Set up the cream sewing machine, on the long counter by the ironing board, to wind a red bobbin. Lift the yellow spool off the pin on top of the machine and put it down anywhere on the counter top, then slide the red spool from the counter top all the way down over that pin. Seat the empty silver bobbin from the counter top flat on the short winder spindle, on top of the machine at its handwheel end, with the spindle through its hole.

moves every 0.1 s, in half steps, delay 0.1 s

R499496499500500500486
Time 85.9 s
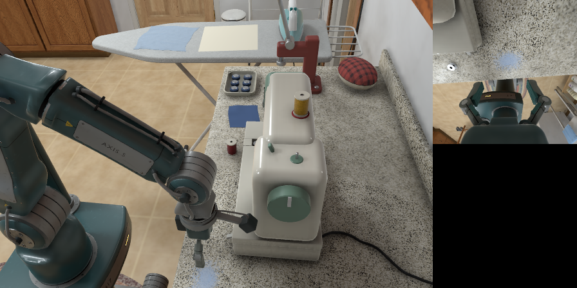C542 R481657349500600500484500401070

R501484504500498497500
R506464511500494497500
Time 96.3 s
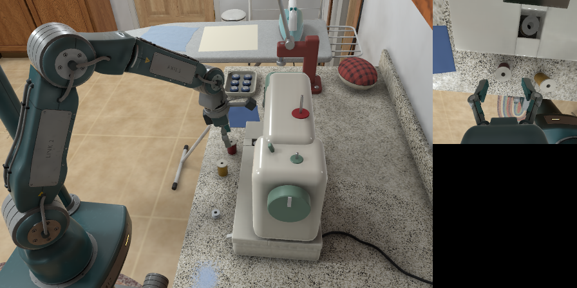C542 R494668447521598500501500400056

R499496499
hold
R500500497
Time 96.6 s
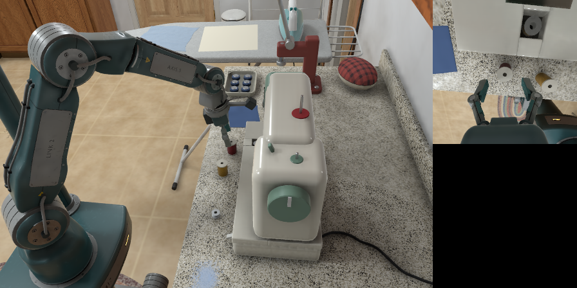C542 R494668447521598500501500400056

R504516499
R508534497
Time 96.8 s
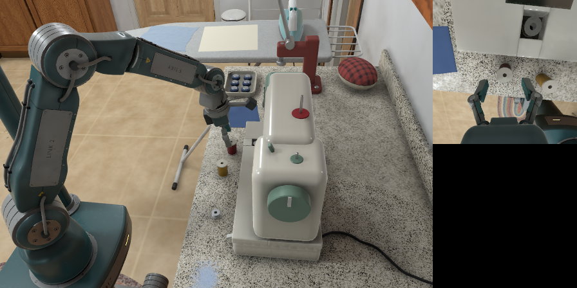C542 R494669447521598501501500400056

R510542499
R510538499500502500500
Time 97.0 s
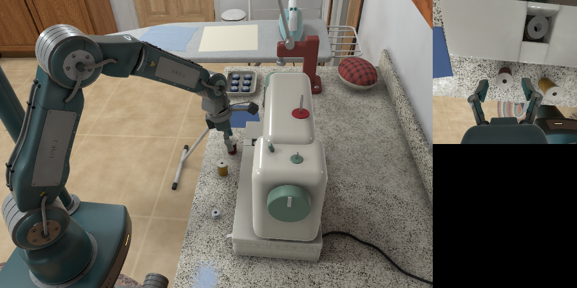C542 R496674447521598500501500400056

R506522497
R500506497
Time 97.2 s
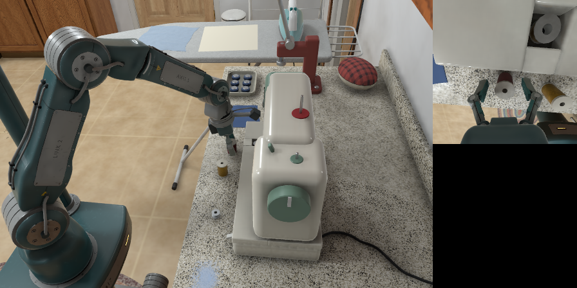C542 R497678447521598500500500400056

hold
R497496500500500500460
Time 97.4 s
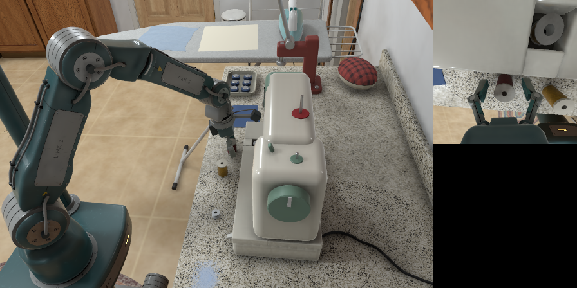C542 R497679447521598500500500400056

R499496499500500500460
R497496497500500500460
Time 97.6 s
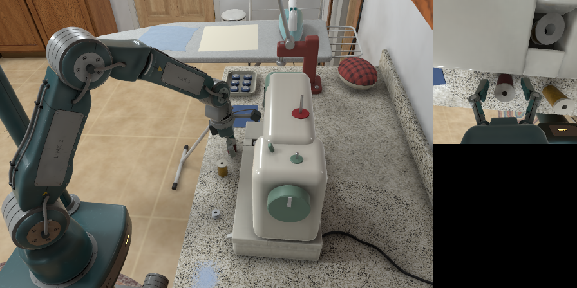C542 R497678447521598500500500400049

R497496497500500500460
R499496499500500500490
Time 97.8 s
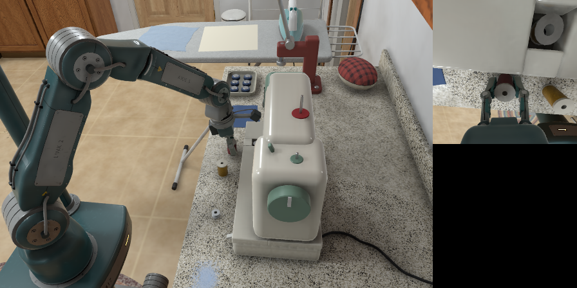C542 R497678447521598500500500400028

R499498499500500500490
R499494499500500500490
R497482500
